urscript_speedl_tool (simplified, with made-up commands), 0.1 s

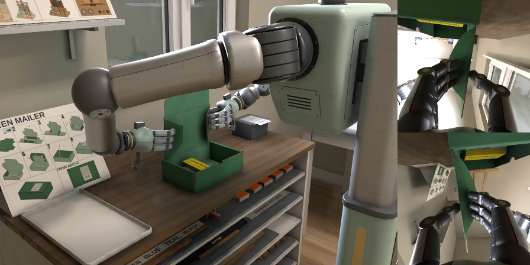R 32 439 1366, -68 17 -71, 72 -1 -69, 16, tips 0 -14 143, 23 17 146, 0 19 146, -23 22 146. L -110 444 1212, 67 18 72, -73 1 68, 18, tips 0 19 144, 23 -14 145, 0 -17 146, -23 -21 146. Base. Camera 1382, 0 34 94, 100 1 0

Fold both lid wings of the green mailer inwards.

right: speedl(in_tool([0.010, 0.013, -0.103, 0.23, 0.00, 0.05]), a=5)
right: rq_move(200)
right: set_thumb([0.000, -0.055, -0.001])
right: set_index([0.000, 0.031, 0.000])
right: set_middle([0.000, 0.027, 0.003])
right: set_ring([0.000, 0.044, -0.001])
left: speedl(in_tool([0.021, 0.007, -0.120, -0.39, 0.00, -0.08]), a=5)
left: rq_move(195)
left: set_thumb([0.000, 0.047, 0.007])
left: set_index([0.000, -0.038, 0.007])
left: set_middle([0.000, -0.034, 0.007])
left: set_ring([0.000, -0.045, -0.001])
set_base([0.000, 0.000, 0.00])
